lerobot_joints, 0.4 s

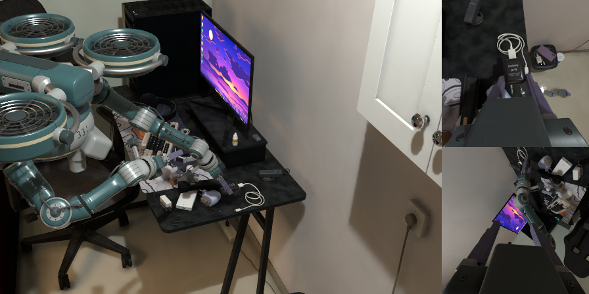R joints 47 16 -50 95 -92 51 -73, 353 133 1143, 5 95 -31, -84 -13 -53, 62. L joints 33 33 -32 47 21 -51 54, 435 430 847, 35 35 -87, 70 -71 0, 41. Torso joints 674. Camera 1054 -1221 2156, -31 78 -54, 92 38 3
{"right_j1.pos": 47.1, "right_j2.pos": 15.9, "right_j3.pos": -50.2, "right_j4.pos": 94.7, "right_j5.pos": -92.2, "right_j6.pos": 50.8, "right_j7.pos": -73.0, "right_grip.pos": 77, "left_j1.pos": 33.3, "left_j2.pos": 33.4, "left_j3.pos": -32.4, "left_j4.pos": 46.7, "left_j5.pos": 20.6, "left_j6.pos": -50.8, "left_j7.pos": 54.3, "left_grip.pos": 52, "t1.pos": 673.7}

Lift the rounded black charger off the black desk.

{"right_j1.pos": 46.7, "right_j2.pos": 15.9, "right_j3.pos": -50.3, "right_j4.pos": 94.4, "right_j5.pos": -92.0, "right_j6.pos": 50.5, "right_j7.pos": -73.7, "right_grip.pos": 77, "left_j1.pos": 33.8, "left_j2.pos": 33.0, "left_j3.pos": -33.3, "left_j4.pos": 45.0, "left_j5.pos": 20.8, "left_j6.pos": -49.7, "left_j7.pos": 54.4, "left_grip.pos": 39, "t1.pos": 715.6}
